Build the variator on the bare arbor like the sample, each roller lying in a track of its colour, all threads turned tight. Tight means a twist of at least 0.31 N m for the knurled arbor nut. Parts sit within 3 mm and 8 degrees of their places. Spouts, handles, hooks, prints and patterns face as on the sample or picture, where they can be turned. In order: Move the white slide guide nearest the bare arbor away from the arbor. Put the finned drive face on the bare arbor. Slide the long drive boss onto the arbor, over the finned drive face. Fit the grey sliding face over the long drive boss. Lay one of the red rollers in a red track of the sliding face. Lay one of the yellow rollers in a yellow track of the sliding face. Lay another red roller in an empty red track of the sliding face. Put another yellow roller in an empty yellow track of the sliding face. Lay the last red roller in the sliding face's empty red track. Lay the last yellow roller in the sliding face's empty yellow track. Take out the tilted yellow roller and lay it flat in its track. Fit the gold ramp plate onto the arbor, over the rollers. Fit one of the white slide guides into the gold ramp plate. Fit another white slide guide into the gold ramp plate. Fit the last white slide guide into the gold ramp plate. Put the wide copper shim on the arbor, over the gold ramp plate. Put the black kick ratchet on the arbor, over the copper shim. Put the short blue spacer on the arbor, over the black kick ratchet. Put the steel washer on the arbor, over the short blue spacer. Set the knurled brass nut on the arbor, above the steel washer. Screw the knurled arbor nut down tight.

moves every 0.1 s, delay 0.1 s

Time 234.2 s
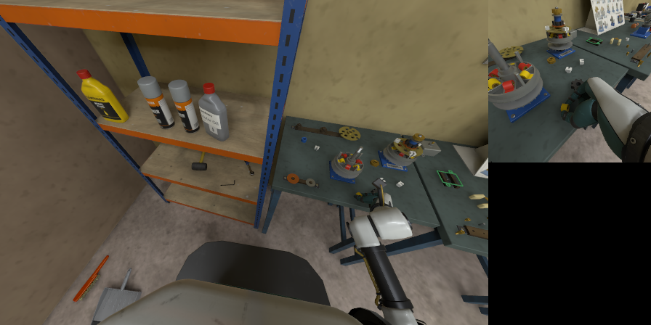C553 R610649323485580558597500524005t516533624i516561625m507545563r490543556l478542551e582622209 E509551

Rt500496500i500504500
Rt500489500i500510499m500500502r500499502l500499501
Rt499488500i499511500m500499506r500496503l501497503
Rt498488500i499511500r500499505l500499504
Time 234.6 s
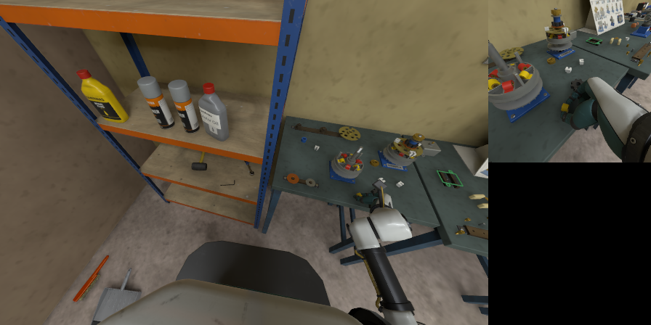C553 R610649322485579560597499524011t517529624i516565625m507545563r490543556l478542551e582622208 E509551

Ri499504500m499500506r500499504l500499503
Rt498495500m499500506r500502505l500501504
Rr500499505l501499505
Rt498500500i499499500m500500503r500499505
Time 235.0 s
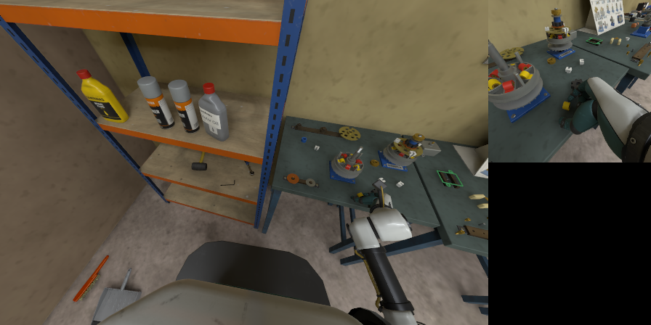C553 R610649322485579560597499524026t516518624i515574625m506544571r490541561l478540555e582622208 E509551

R500498502498495497500t500509499i501493499r500499502
R500497503495489494500t501520496i502482496m500500498r500500498l500501498
R501495504492481489500t502530492i504474492m500500497l501500497
R501493505490475485500t499496501i499505501m500500501r500500501l500500501
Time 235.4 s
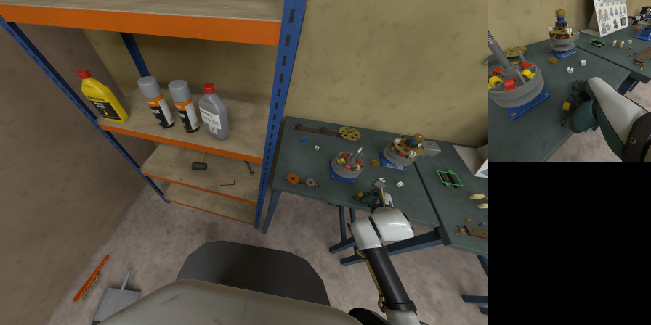C553 R610649323485581556595497530014t516526623i516567624m506544573r490540565l479539559e584621208 E509551

R501492505489470482500t499487503i498513503l500500502
R500493505488469481500t498485503i497514503l500500502
R499495504488469481500t500493501i499505501
R497497504488469481500t500499500i500499500
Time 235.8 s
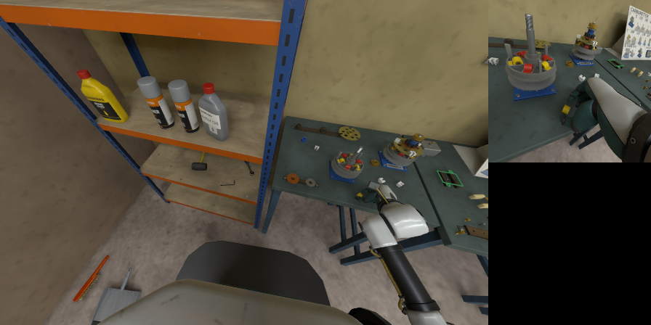C553 R610647324486591539577485563021t515522625i515573626m506544574r490540566l479539559e592614209 E509551

R496498503489469482500t500502500
R495499503489468482500
R495499503489468482500t500501500
R495500502488468481500
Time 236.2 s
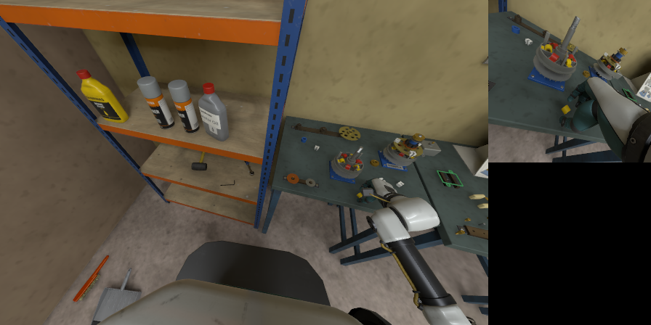C553 R610647324497598521541482590021t515521625i515572626m506544574r490540566l479539559e598610211 E509551

R495499502489469481500
R495500502489469482500
R495500501490473485500
R496500501492479488500
